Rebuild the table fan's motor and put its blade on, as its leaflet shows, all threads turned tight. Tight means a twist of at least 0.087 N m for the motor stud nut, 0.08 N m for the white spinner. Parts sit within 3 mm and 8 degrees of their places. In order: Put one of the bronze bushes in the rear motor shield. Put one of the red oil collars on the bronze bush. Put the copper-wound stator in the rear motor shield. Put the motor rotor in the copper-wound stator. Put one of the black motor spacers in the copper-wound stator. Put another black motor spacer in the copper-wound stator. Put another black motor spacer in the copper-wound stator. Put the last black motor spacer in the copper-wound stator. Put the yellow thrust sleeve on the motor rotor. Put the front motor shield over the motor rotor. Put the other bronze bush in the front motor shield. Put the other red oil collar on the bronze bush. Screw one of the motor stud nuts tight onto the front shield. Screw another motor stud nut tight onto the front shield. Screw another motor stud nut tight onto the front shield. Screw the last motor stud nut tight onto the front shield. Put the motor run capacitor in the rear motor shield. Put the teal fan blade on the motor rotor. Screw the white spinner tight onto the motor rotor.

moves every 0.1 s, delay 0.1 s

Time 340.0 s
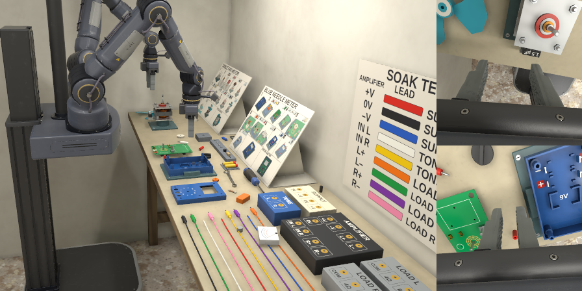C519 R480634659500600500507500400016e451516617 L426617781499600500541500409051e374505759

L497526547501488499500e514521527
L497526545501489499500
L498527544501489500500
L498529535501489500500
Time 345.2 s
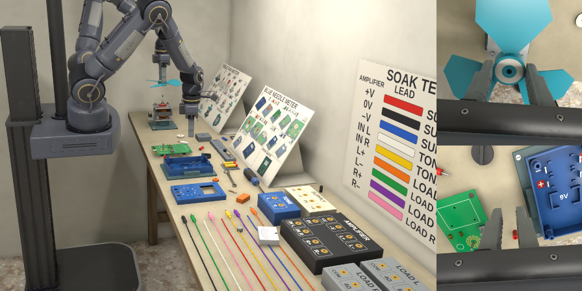C519 R480634659500600500507500400016e451515617 L442605770500600500532500405039e377504757

hold
L499512500
L500524500
L500524500
L500519500500500499500
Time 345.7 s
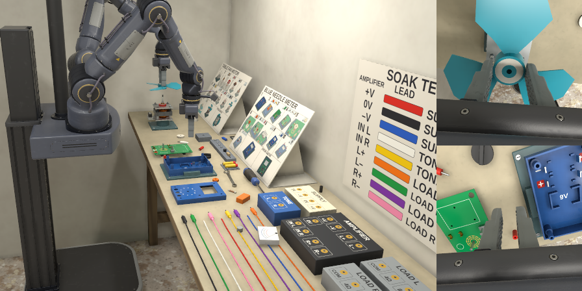C519 R480634659500600500507500400016e451515617 L442610770499600500532500405039e379506759

L499515499
L499512499500501500500
L499507499500508500500
L499503500500515500500
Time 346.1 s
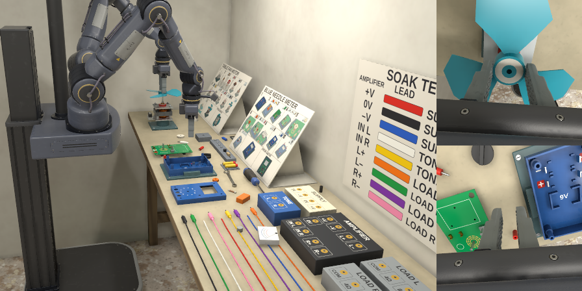C519 R480634659500600500507500400016e451515617 L442618770500600500531500405039e383508761

L499501500500517500500
L499500499500518500500
L500500499500519500500
L499500499500518500500
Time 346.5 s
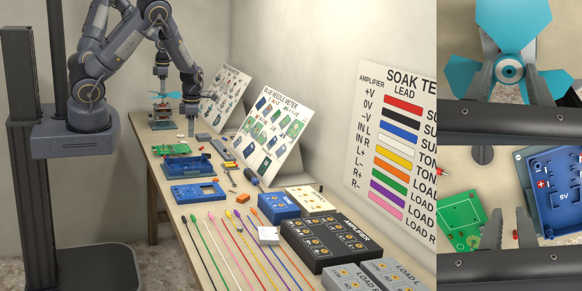C519 R480634659500600500507500400016e451515617 L442619770500600500507500400039e383509762

L499500499500518500500
L499500499500517499500
L499500499500511499500
hold
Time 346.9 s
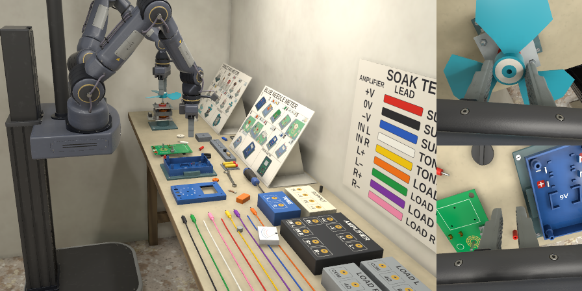C519 R480634659500600500507500400016e451515617 L442619770500600500480500402039e383509764

hold
L499507500
L499514500
L499512499
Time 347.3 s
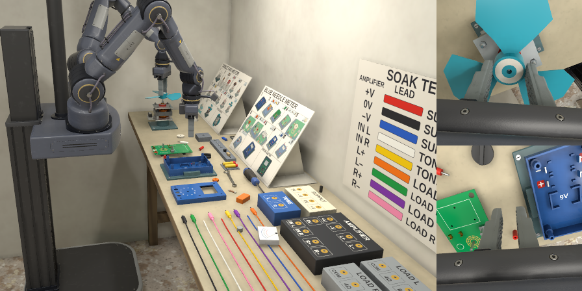C519 R480634659500600500507500400016e451515617 L442621770500600500477500403039e383510764

L499505499
hold
hold
L500500500500501500510
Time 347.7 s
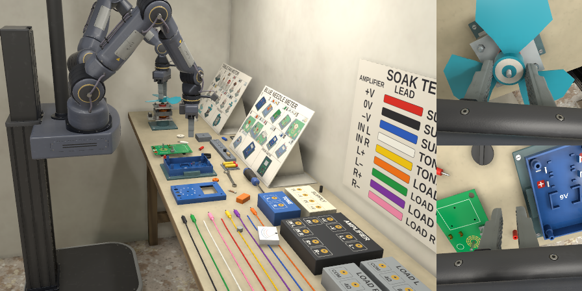C519 R480634659500600500507500400016e451515617 L442624770500600500477500403039e385511765

L500500500500501500508
hold
L499500499
hold
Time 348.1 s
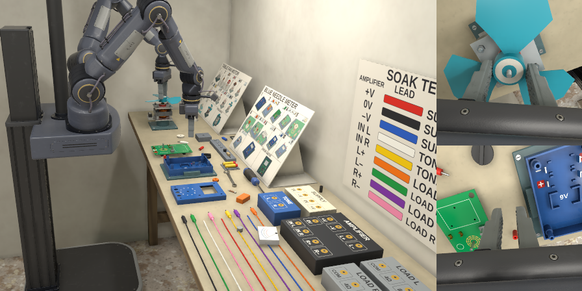C519 R480634659500600500507500400016e451515617 L442624770500600500476500403048e385511765

hold
hold
hold
L499482500
L502466501500499500495
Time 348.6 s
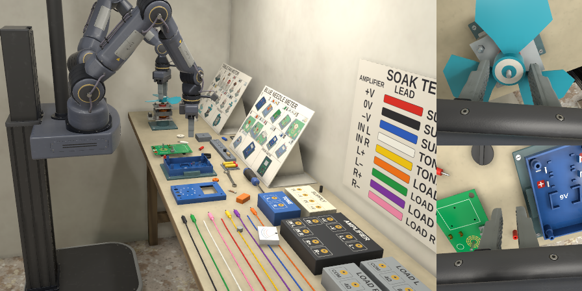C519 R480634659500600500507500400016e451515617 L442624770500600500476500403047e385511765

L512462508500498500500
L525470516500497500500
L535488522500495501500
L541503526500494500500
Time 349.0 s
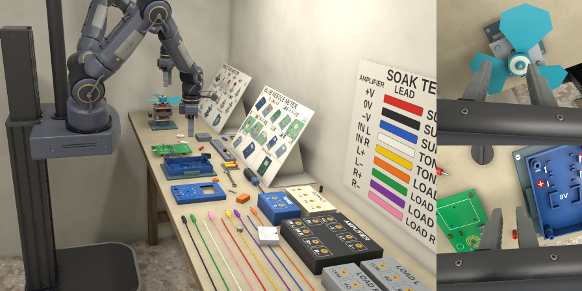C519 R480634659500600500507500400016e451515617 L450610775500600500479500402042e382509763

L541510527500494500500e535527518
L541511527501494500500e535530516
L541513527501494499500
L540516526501494499500
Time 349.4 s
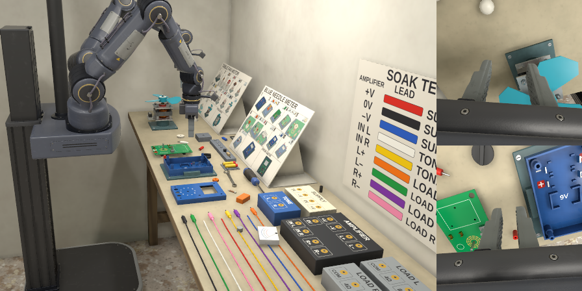C519 R480634659500600500507500400016e451515617 L468614788499600500489500401042e397520770

L532521521501494499500
L523527514500494499500
L512532508500496499500
L504535503501498500500
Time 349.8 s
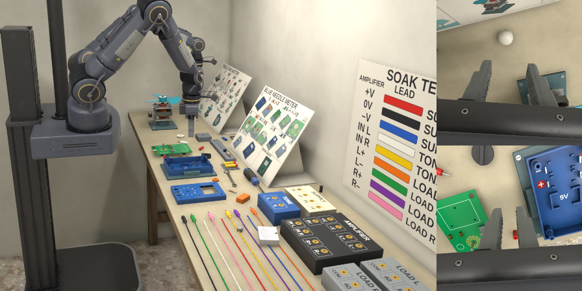C519 R480634659500600500507500400016e451515617 L480624796500600499497499400042e411534774

L500536501
L500534500
L499530499
L499523499
